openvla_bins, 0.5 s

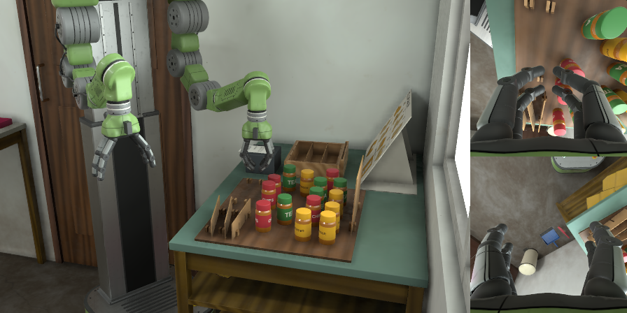R -293 28 1376, 2 94 33, 80 -21 57, 126, tips 18 -74 147, 18 74 147, -18 74 147, -18 -74 147. L 70 27 1650, 2 94 35, 99 4 -16, 12, tips 18 14 146, 18 -14 147, -18 -14 146, -18 14 146. Base. Camera 1502, -2 -94 -33

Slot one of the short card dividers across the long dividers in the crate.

128 128 128 128 128 128 255 128 128 128 128 128 128 128 128 128 128 128 128 79 160 56 127 122 125 24 128 128 128 128 128 128 128 128 128 128 128 128 128 128 128
